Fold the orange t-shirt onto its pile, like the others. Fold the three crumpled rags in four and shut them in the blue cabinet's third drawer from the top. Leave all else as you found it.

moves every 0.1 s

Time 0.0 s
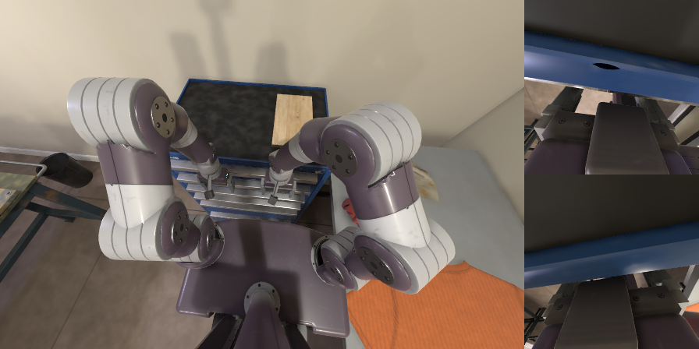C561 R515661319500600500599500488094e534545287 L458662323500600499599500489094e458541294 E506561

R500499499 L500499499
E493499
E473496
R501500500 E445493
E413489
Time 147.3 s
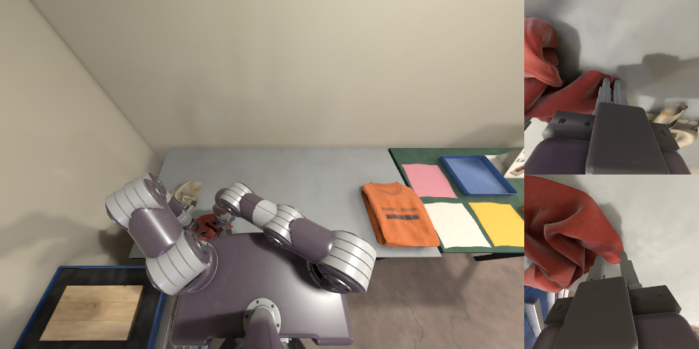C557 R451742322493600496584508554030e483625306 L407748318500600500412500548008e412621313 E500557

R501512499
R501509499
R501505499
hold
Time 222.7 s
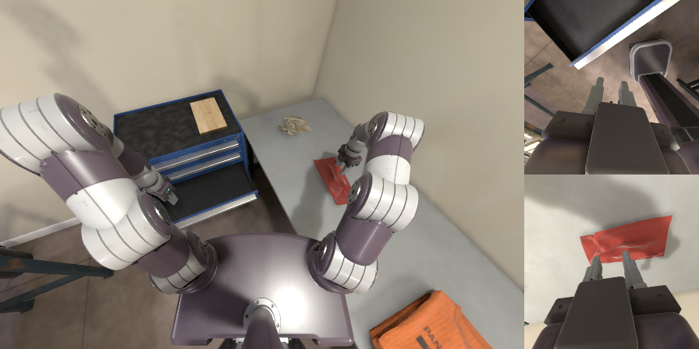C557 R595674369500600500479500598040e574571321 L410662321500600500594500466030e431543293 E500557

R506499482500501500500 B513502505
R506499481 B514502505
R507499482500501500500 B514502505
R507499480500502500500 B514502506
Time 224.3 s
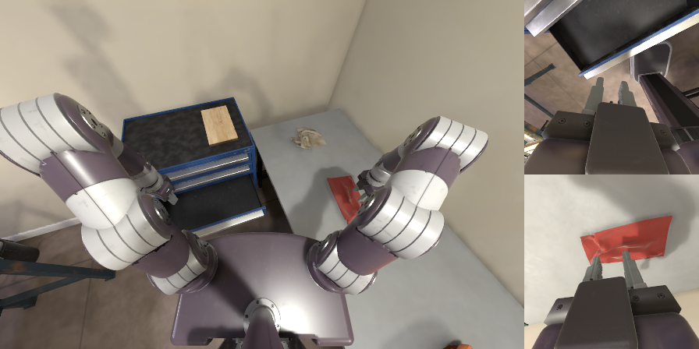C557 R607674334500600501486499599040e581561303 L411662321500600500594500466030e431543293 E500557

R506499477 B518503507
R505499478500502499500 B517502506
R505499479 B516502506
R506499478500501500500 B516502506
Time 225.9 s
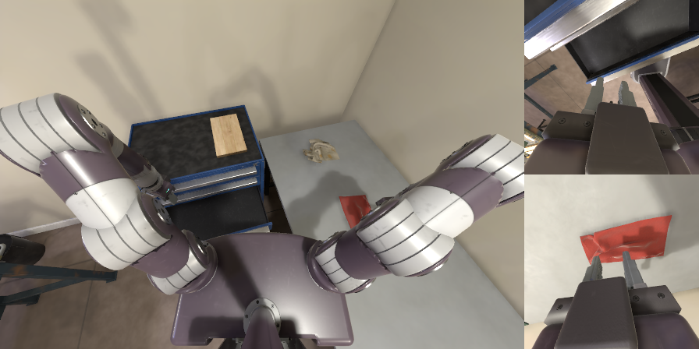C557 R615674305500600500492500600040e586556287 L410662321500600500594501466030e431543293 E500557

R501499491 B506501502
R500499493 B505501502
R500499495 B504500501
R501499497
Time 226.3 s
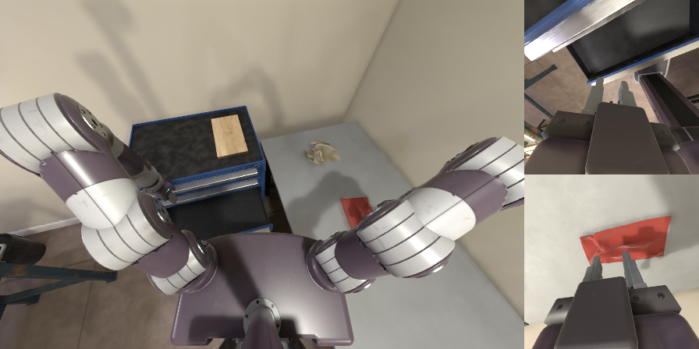C557 R615674303500600500493500600040e587556286 L411662321500600500594500466030e431543293 E500557

R501499497
hold
hold
hold
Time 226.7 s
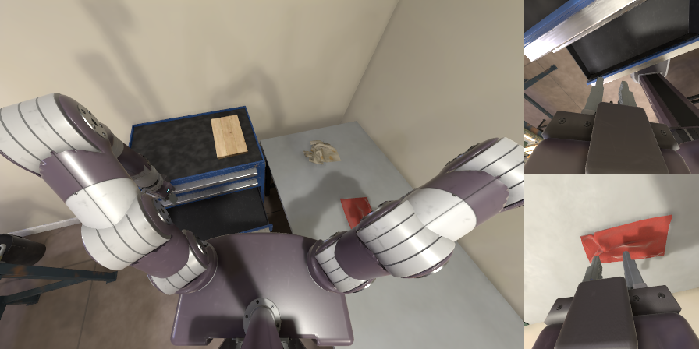C557 R615674302500600500493500600040e587556286 L410662322500600500594501466030e431543293 E500557

hold
R500500500
hold
hold
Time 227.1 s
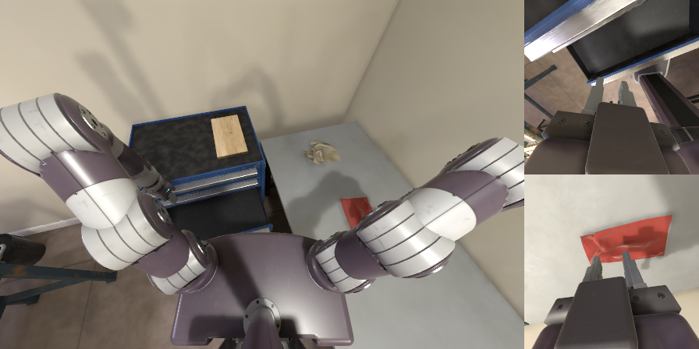C557 R615674302500600500493500600040e587556286 L411662321500600500594501466030e431543293 E500557

hold
R500501499 L500501499
R500506499e500507500 L500506499e500507500
R500514500e499514500 L500514500e500515500
R499520500e500521500 L499521500e500521500
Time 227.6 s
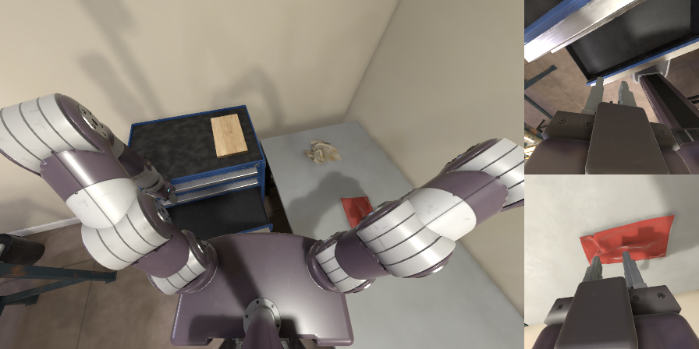C557 R615675302500600500493500600040e587556286 L411662321500600500594500466030e431544294 E500557

R499525500e502524501 L499525500e498524502
R500526499e503525501 L500526499e498524503
R500523499e501523501 L500523499e499523501
R500520499e499521500 L500520499e500521499
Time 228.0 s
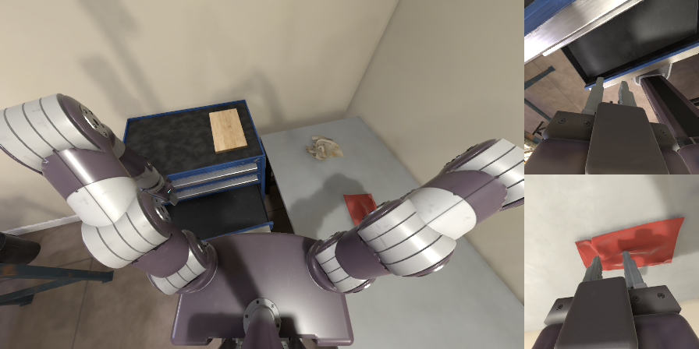C557 R615676302500600500493500600040e588558286 L411664321500600500594500466030e430545294 E500557

R500520499e499521500 L500521499e500521500
R500520499e500521500 L500520499e500521500
R499519500e500520500 L500519499e500520499
R499520500e500520500 L499520500e500521499
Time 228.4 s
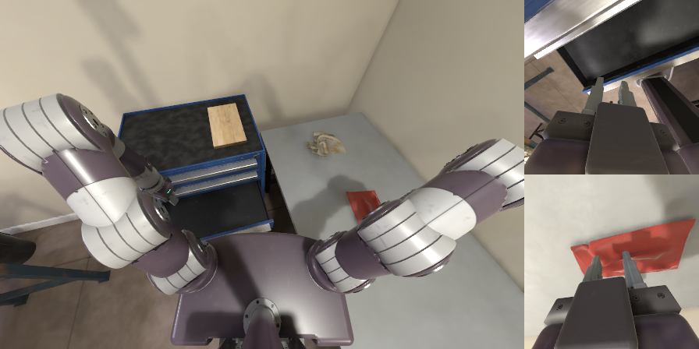C557 R615676302500600500493500600040e588558286 L411663321500600501594501466030e430545294 E500557

R500520500e499521500 L499520500e500521499
R500517499e497519498 L500517499e502519497
R500509499e496512498 L500510499e503513496
hold
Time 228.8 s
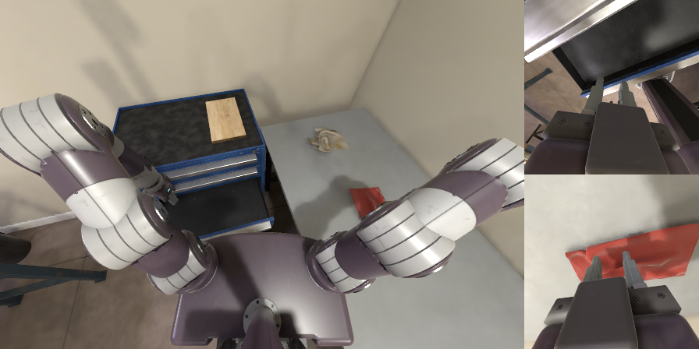C557 R615674302500600500493500600040e587556285 L411662321500600500594500466030e431543293 E500557

hold
hold
hold
hold
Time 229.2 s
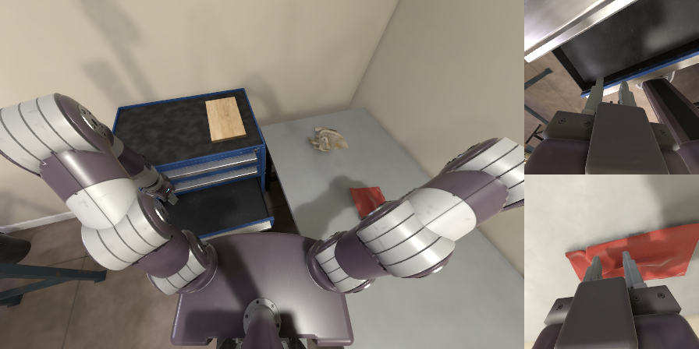C557 R615674302500600500493500600040e587556286 L410662321500600500594501466030e431543293 E500557

R505501504
R510501510
R515503515
R519506518
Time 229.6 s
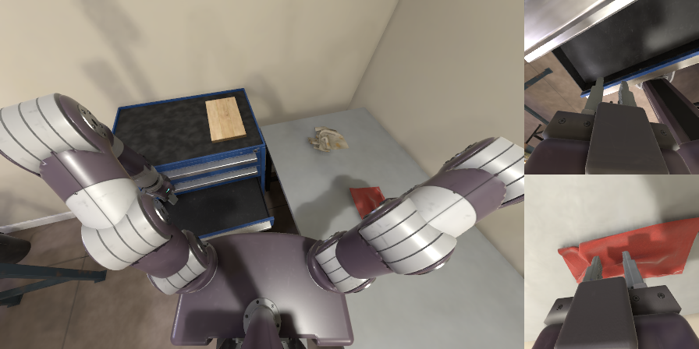C557 R619675306500600500493500600040e589558288 L411662321500600501594500466030e431543293 E500557

R519509518
R516511516500500500503
R512512511
R508514507
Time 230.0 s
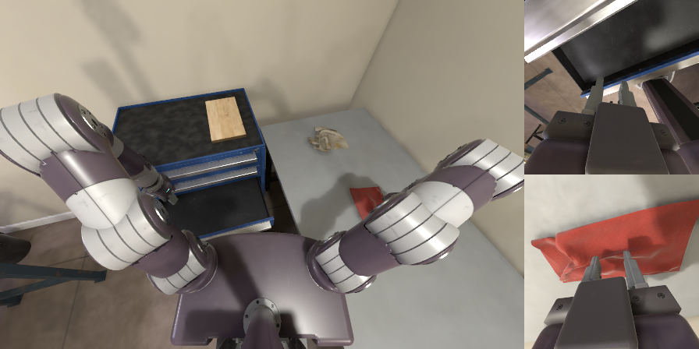C557 R626679313499600500493500600043e594564293 L410662321500600500594501466030e431543293 E500557

R505517503
R503519501
R501517499
R500513499
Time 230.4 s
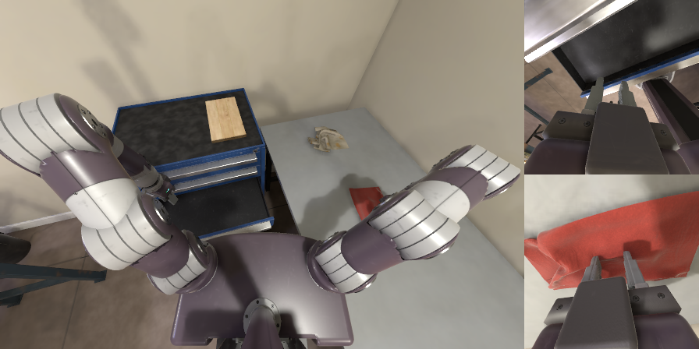C557 R627687314499600500493500600042e598570295 L410662321500600500594501466030e431543293 E500557

R499507499500500499497
hold
R499503499
hold
hold
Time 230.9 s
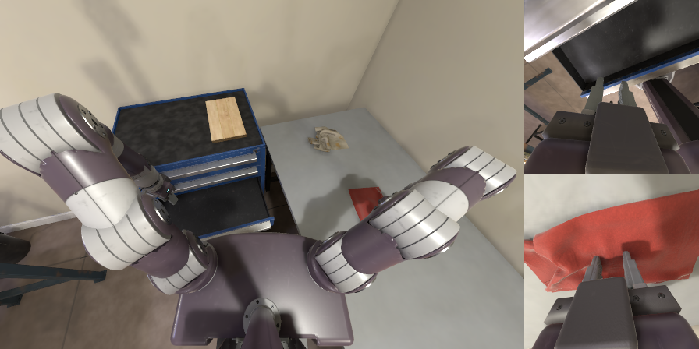C557 R628688314500600500493500600040e599571295 L411662322500600500594500466030e431543293 E500557

hold
R499503499500500501490
hold
hold
hold
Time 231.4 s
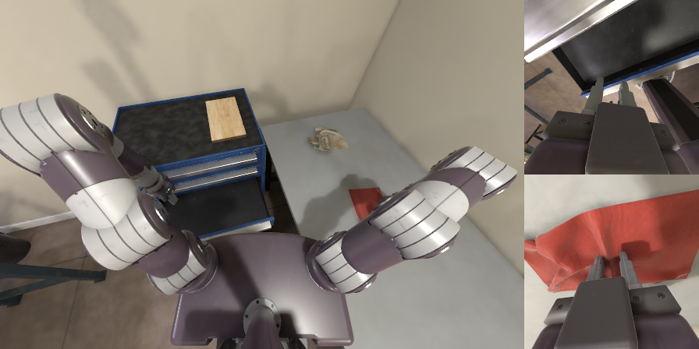C557 R628688314500600500493500600030e599571295 L411662322500600501594500466030e431543293 E500557

R499503499500500500490
hold
hold
hold
